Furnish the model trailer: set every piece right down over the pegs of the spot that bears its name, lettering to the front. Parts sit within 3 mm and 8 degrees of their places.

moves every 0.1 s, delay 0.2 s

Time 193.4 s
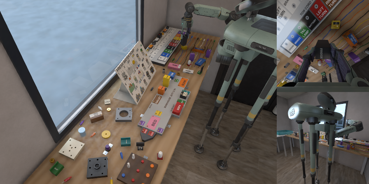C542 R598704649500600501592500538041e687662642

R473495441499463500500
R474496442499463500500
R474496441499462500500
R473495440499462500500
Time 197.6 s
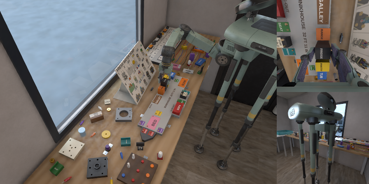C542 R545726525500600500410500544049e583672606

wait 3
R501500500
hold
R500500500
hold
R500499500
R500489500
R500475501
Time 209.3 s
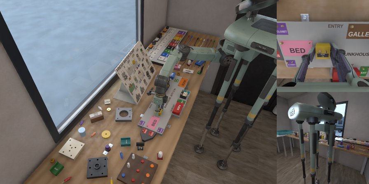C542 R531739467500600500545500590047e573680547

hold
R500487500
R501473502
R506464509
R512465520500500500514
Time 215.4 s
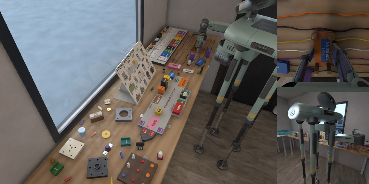C542 R641744666500600500545500589051e723690629

R500489500
R500478500
R500469499
R499465498500501500500
R494467493500508500500
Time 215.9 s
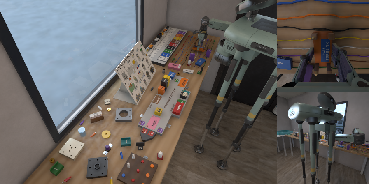C542 R641738666500600500545500589051e723687628

R489474486500515500500
R488481485500515500500
R491486488500512500500
R495493493499507500500
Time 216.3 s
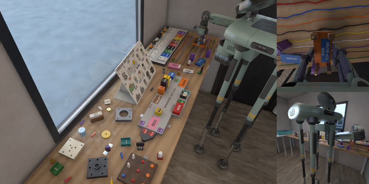C542 R638725662500600501558500582051e721679628

hold
hold
R500500500
hold
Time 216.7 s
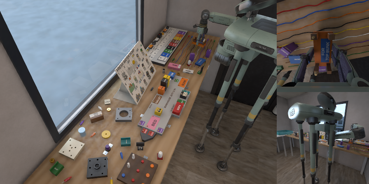C542 R636722660500600500564500577051e720675628

B498503500
B496508500
B493513500
B490518500
B487523501
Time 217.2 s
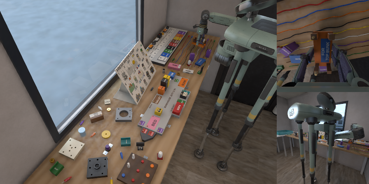C542 R636722658500600500564500577051e719676626

B484528501
B482532500
B480536500
B478538500
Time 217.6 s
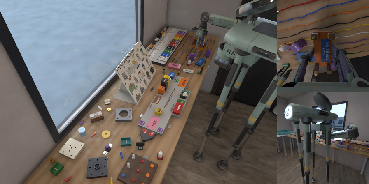C542 R632722646500600500564500577051e716676616

B478539501
B477542501
B476543501
B476543500
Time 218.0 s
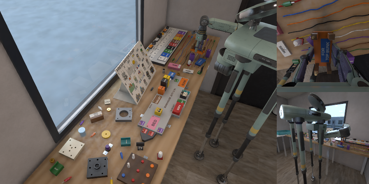C542 R626722627500600500564500577051e710676598

B476542500
B477540500
B478538501
B480536501
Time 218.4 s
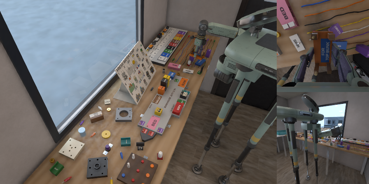C542 R620722607500600500564500577051e704675578

B482532501
B484529500
B487524500
B489519500
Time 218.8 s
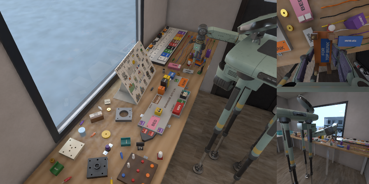C542 R614722590500600500564500577051e699675560

B492514500
B495509500
B498504500
hold
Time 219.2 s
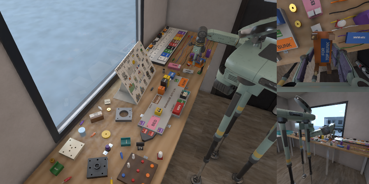C542 R612722581500600500564500577051e696676551

hold
R492500489500508500500
R482500477500518500500
R476500469500529500500
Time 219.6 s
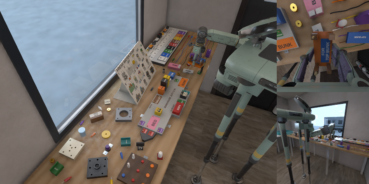C542 R612722581500600500565500576051e695676550

R473501465500538500500e486483505
R473501464500543500500e484494512
R473501465500545501500e482498514
R473503466499545501500e479499516
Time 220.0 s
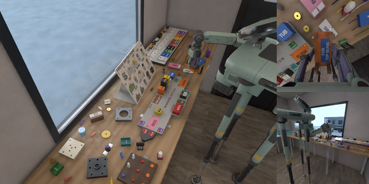C542 R601723567501600500592499538051e691668551

R473506465499543500500e474500519
R473513465500537500500e472505522
R476521469500529501500e472514523
R485526481499517501500e482517517
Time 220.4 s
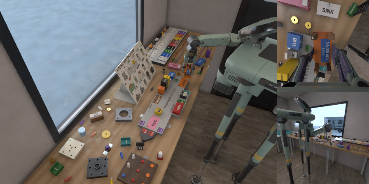C542 R590725552501600500597500475051e681667558

R495525494e493514509
R500515499e500508503
Re500504501
hold
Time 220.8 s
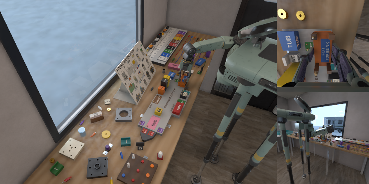C542 R584735545500600499590500456051e673673565

hold
R500500500
R500502501
R500503501
R500504500
